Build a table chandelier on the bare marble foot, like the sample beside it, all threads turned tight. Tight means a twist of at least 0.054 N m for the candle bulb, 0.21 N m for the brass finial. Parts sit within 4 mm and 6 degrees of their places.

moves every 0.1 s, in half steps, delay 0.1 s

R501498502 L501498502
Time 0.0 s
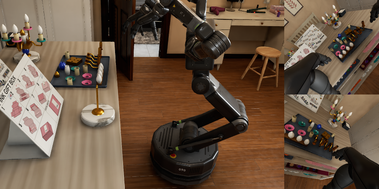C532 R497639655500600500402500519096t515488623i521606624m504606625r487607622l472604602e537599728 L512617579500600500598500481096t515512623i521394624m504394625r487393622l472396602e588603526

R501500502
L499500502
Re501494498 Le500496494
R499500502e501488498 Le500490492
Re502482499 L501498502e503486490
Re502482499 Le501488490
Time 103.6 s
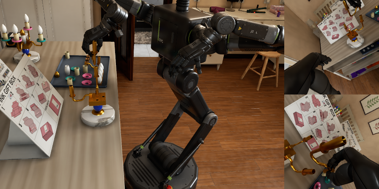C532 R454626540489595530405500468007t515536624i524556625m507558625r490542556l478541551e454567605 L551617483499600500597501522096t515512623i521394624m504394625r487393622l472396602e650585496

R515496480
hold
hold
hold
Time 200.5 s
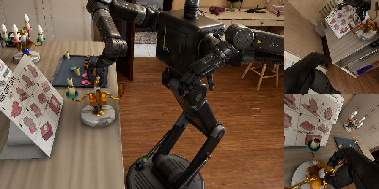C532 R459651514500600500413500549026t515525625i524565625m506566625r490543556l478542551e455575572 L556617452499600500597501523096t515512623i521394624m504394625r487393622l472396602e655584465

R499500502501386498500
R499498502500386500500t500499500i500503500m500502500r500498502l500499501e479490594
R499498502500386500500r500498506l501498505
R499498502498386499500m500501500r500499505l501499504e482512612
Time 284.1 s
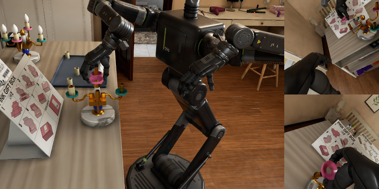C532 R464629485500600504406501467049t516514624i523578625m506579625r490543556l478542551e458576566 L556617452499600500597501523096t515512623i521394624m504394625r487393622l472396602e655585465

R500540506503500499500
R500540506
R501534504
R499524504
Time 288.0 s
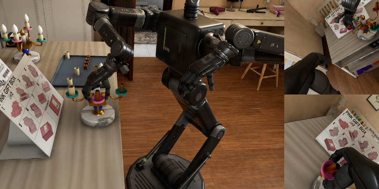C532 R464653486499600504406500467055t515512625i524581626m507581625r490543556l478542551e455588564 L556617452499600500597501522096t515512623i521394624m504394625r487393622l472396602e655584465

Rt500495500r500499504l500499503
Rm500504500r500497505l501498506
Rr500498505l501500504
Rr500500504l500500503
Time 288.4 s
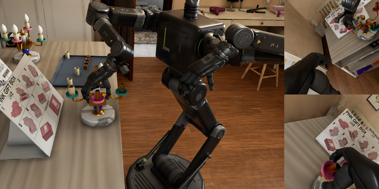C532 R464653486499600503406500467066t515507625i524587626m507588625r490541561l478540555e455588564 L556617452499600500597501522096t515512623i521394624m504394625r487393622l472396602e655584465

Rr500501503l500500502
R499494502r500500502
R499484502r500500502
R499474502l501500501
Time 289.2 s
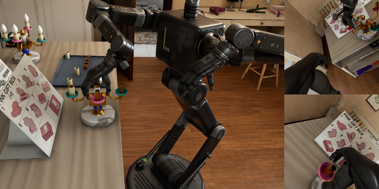C532 R464647487499600503406500467066t515506625i524587626m507588625r490541566l478539559e455585565 L556617452499600500597501523096t515512623i521394624m504394625r487393622l472396602e655584465

hold
R499500502
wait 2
R492480512t500504500i500496500m500495500
R485462527t500509500i500491500
R470454553500502500500t500504500i500496500m500495500
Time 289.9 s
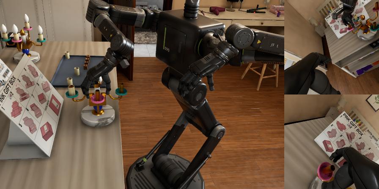C532 R464645488499600503406500467062t515508625i524585626m507585626r490541566l478539560e454583568 L556617452499600500597501523096t515512623i521394624m504394625r487393622l472396602e655584465

R457462580500504500500t500503500i500496500m500495500e475478580
R445476597498506499500t500499500i500499500m500499500e473484601
R440488604498506499500t500504499i500497499m500498499r500500499l500500499e474494609
R440496604498506499500t500501500i500498500m500498500r500499500l501500500e480504611
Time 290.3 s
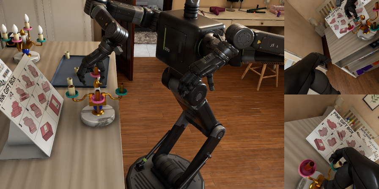C532 R455639504499600503405500470054t515512625i524580626m507581626r490541566l478539560e449581586 L555617452499600500597501522096t515512623i521394624m504394625r487393622l472396602e655585465

R440502604500506500500t500501500m500498500e486510613
R440510604501506498500t500505500i500496500m500496500r500500499l500500499e494514614
R440514604t500502500i500499500m500499500r500501500l500500501e501518616
R439518606500504500500i500501500e510522617
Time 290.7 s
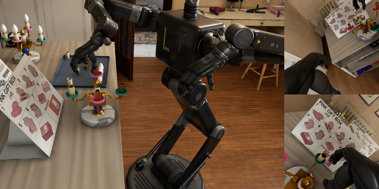C532 R443640524499600502404500473046t515516624i524577626m507577625r490540565l479539559e448583610 L556617452499600500597501522096t515512623i521394624m504394625r487393622l472396602e655585465

R442520605500506500500i500502500r500500501l500500501
R443524603500506500500m500501500
R441530601498506499500t500499500
R441534601498506499500
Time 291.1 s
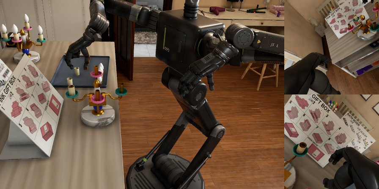C532 R432644545499600501403500477048t515516624i524578626m507578625r490540566l478539560e452590632 L556617452499600500597501523096t515512623i521394624m504394625r487393622l472396602e655585465

R442538599500506500500e540532589
R445544598500506500500e543526580
R446548594
R447556590500504500500
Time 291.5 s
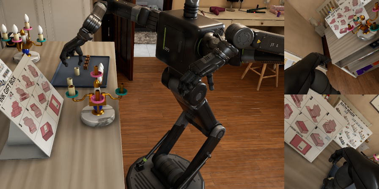C532 R421652565500600501402500480048t515515624i524578626m507578625r490540566l478539560e460596649 L556617452499600500597501522096t515512623i521394624m504394625r487393622l472396602e655585465

R451566583500504500500
R457576572500506500500
R467580556
R478572535
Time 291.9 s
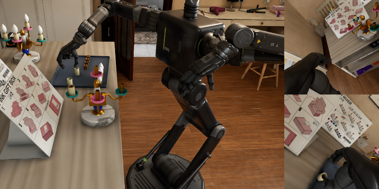C532 R412666581500600500401500483048t515515624i524578626m507578625r490540566l478539560e466601656 L556617452499600500597501522096t515512623i521394624m504394625r487393622l472396602e655585465

R488554517
R494530504
hold
hold
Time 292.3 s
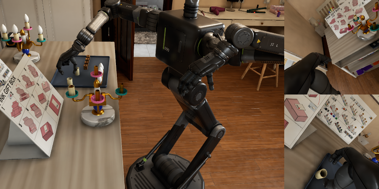C532 R410675584500600500401500483048t515515624i524578626m507578625r490540566l478539560e466603656 L555617452499600500597501522096t515512623i521394624m504394625r487393622l472396602e655585465

hold
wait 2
R499498496
hold
R497500495
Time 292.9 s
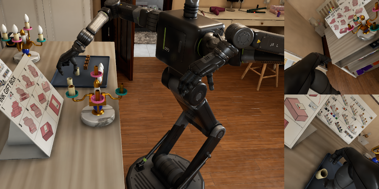C532 R410675584500600500401500484048t515515624i524578626m507578625r490540566l478539560e466603656 L556617452499600500597501522096t515512623i521394624m504394625r487393622l472396602e655585465

hold
hold
hold
R502516501498502499500
R504534501
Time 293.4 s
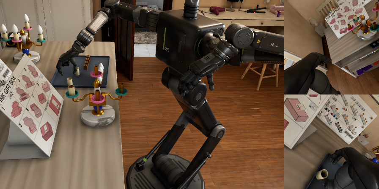C532 R410675584500600500401500484048t515515624i524578626m507578625r490540566l478539560e466603656 L556617452499600500597501522096t515512623i521394624m504394625r487393622l472396602e655585465

R503548503
R500550500e489506488
R501542498e488502485
R499530497
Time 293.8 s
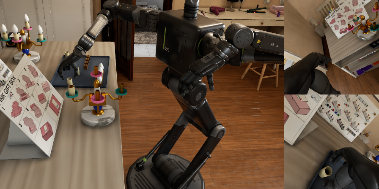C532 R410685584500600500401500484048t515515624i524578626m507578625r490540566l478539560e464605654 L556617452499600500597501522096t515512623i521394624m504394625r487393622l472396602e655585465

R498516499
hold
hold
hold
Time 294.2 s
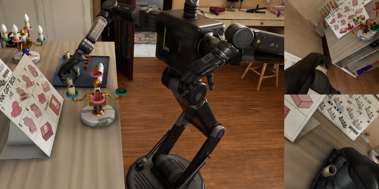C532 R410688584500600499401500484048t515515624i524578626m507578625r490540566l478539560e464605653 L556617452499600500597501522096t515512623i521394624m504394625r487393622l472396602e655584465

Rt500506500i500494500m500494500
Rt500511500i500488500m500489500
Rt500512500i500488500m500488500
Rt500511500i500489500m500488500
Rt500504500m500495500
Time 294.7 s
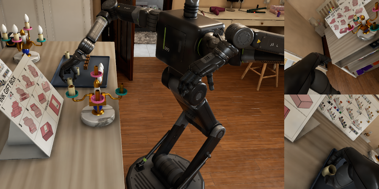C532 R410688584500600499401500484024t515527625i524565626m507566626r490540566l478539560e464605653 L556617452499600500597501523096t515512623i521394624m504394625r487393622l472396602e655584465

Rt500500499i500499500m500499500
Rt500505498i499499499m500499499r500500499l501500499
Rt501510497i499497498m500497498r500500497l501500497
Rt501512497i499495498m499495497
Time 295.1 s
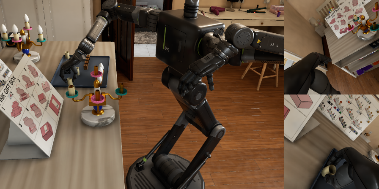C532 R410688584500600499401500485022t515528624i524564625m507565625r490540565l479539559e464605653 L556617452499600500597501523096t515512623i521394624m504394625r487393622l472396602e655584465

Rr500500497l501500497
R499490497t500510498i499495499r500500497l501500497
R499474497m500495499
R501452490r500500497l500500498
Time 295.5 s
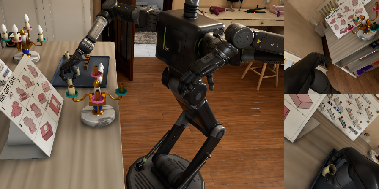C532 R410686584500600500401500484021t515528624i524564625m506565625r490540561l480539555e464604654 L555617452499600500597501522096t515512623i521394624m504394625r487393622l472396602e655584465

R508434477500502500500r500500497l500500498
R515422461
R521414442500502500500r500501498l500501498
R528416427500502500500
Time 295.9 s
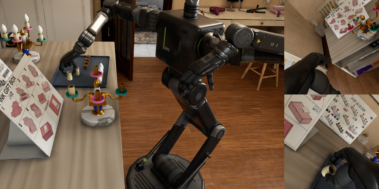C532 R413671577500600499401500486021t515528624i523564625m506565625r490540558l479539553e464602653 L556617452499600500597501523096t515512623i521394624m504394625r487393622l472396602e655584465

R535422419500504500500e466470451
R540430416502504501500r499501499l500501499e461466441
R544434418501504503500e461464432
R551438416500504500500
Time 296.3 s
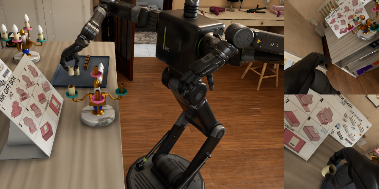C532 R421657561499600500401499488021t515528624i523564625m506565625r490541557l478541552e456596642 L556617452500600500597501522096t515512623i521394624m504394625r487393622l472396602e655585465

R557440418500504500500r500501499l500501499
R561446419500504500500
R566448423500504500500e475460412
R573452425500504500500e480456407
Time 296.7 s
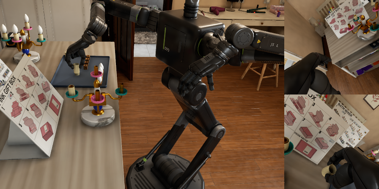C532 R433645545498600499400498491021t515528624i523564625m506565625r490542556l478542551e450589626 L556617452500600500597501523096t515512623i521394624m504394625r487393622l472396602e655585465

R578454429500506500500
R583458433
R588460438500504500500
R592466444499504502500e506458399
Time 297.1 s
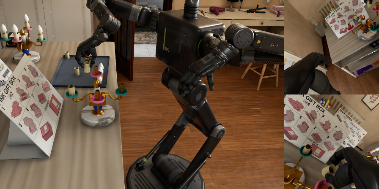C532 R450637532498600499400497495021t515528624i523564625m506565625r490542556l478542551e448581607 L556617452499600500597501523096t515512623i521394624m504394625r487393622l472396602e655585465

R597470448500504500500e521436398
R602474454500504500500e540414399
R604480461500506500500e554410402
R604492467500506500500e559426404
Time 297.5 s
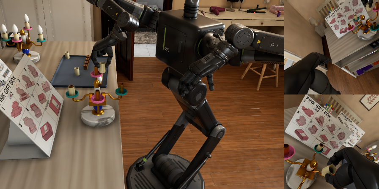C532 R470632522496600499400496498021t515528624i523564625m506565625r490542556l478542551e455566587 L556617452500600500597500522096t515512623i521394624m504394625r487393622l472396602e655585465

R597506473500504500500e552458408
R578520482500502500500t499510498r500501499
R549530491
R522528497501502498500
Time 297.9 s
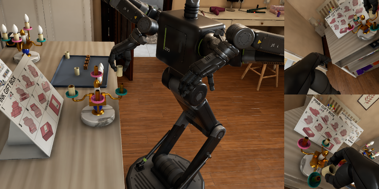C532 R487635518495600500400495500021t514528624i523564625m506565625r490543556l478542551e463562571 L556617452499600500597501523096t515512623i521394624m504394625r487393622l472396602e655585465

R506516500
hold
hold
hold
hold
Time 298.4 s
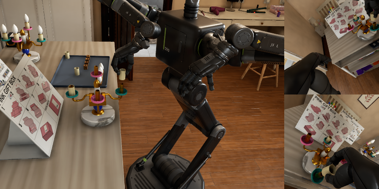C532 R488637518496600500400496501021t514528624i523564625m506565625r490543556l478542551e463563569 L556617452499600500597501522096t515512623i521394624m504394625r487393622l472396602e655585465

hold
R495500503
hold
R497500503
hold
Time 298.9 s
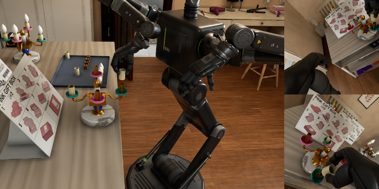C532 R488637518496600500400496501021t514528624i523564625m506565625r490543556l478542551e463563569 L556617452499600500597501522096t515512623i521394624m504394625r487393622l472396602e655585465

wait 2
R499514504
R498528506502500501500
R498538506
R497536503
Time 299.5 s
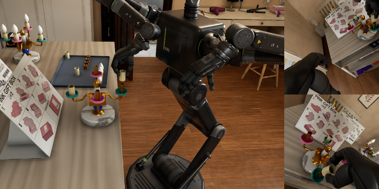C532 R488641519496600501400496501021t514528624i523564625m506565625r490543556l478542551e462565567 L556617452499600500597501523096t515512623i521394624m504394625r487393622l472396602e655585465

R497538501
R496538501
R496542501
R496544501t501510497m500494498
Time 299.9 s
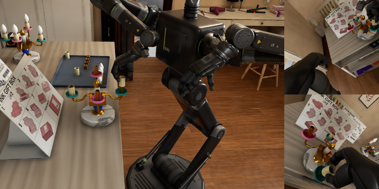C532 R488648519496600501400496501021t514528624i523564625m506565625r490543556l478542551e461570564 L556617452499600500597501523096t515512623i521394624m504394625r487393622l472396602e655585465

R497538501
R497528501
R497514501
hold
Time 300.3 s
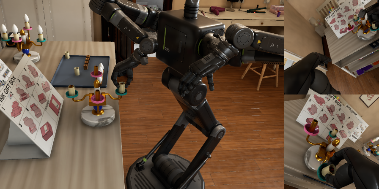C532 R487655519496600501400496501021t515528624i523564625m506565625r490543556l478542551e461574562 L556617452499600500597501523096t515512623i521394624m504394625r487393622l472396602e655585465

hold
Rt501507498i500496499m500496498
Rt500502500i500499500m500499500
Rt500499500i500501500m500501500
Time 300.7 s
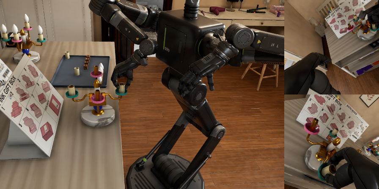C532 R487656519496600501400496501021t515528624i524564625m506565625r490543556l478542551e461574562 L556617452499600500597501523096t515512623i521394624m504394625r487393622l472396602e655585465

Rt500499500i500502500m500501500
Rt500499500i500502500m500502500
Rt500498500i500503500m500503500
Rt500495500i500506500m500506500r500499501l500499501
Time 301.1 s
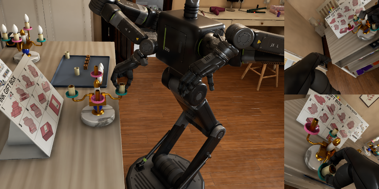C532 R487656519496600501400496501025t515526624i524566625m506567625r490543556l478542551e461574562 L556617452499600500597501522096t515512623i521394624m504394625r487393622l472396602e655585465

Rt500489500i500511500m500511500r500499502
Ri500510500r500499505l500499504
Rr500499504l501499504
Rr500499507l501499506
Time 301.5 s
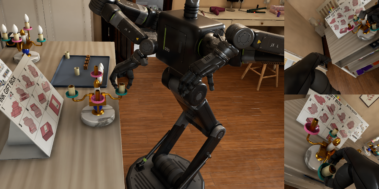C532 R487656519496600501400496501046t515516624i524577625m506577626r490542559l478541553e461574562 L556617452499600500597501522096t515512623i521394624m504394625r487393622l472396602e655585465

hold
Rr500499504l500499504
Rr500500502l500500502
R497498501
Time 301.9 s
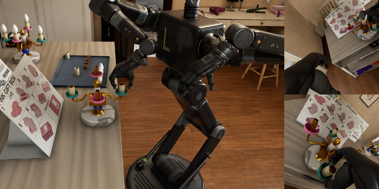C532 R487656519496600501400496501048t515515624i524578625m506578626r490540565l478539559e461574562 L556617452499600500597501522096t515512623i521394624m504394625r487393622l472396602e655585465

R497488501r500500501e506486502
R497472501
R497452501
R495438503
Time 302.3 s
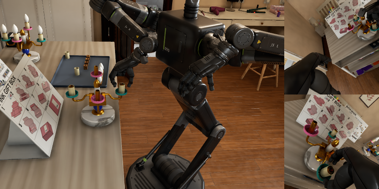C532 R487651519496600501400496501048t515515624i524578625m506578626r490540566l478539559e462570564 L556617452499600500597501523096t515512623i521394624m504394625r487393622l472396602e655585465

R480420510500502500500
R461414523500506500500e496450568
R432428541500512500500e497442592
R413456553498516499500e491460602
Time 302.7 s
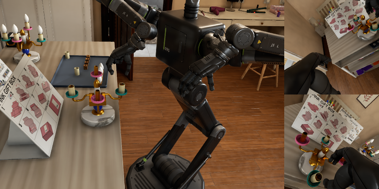C532 R481635522495600501400495504048t515515624i524578625m506578625r490540566l478539559e461560577 L556617452499600500597501522096t515512623i521394624m504394625r487393622l472396602e655585465

R401480564499518497500e479490607
R400494568501518498500
R400504572501520498500
R405512576500520500500
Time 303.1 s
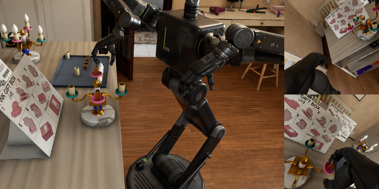C532 R461633536497600501402497517049t515515624i524578625m506578625r490540566l478539559e456561599 L556617452499600500597501522096t515512623i521394624m504394625r487393622l472396602e655585465

R410518580500520500500
R415522584500518500500e496532596
R419526587500518500500e498544596
R422530588500518500500
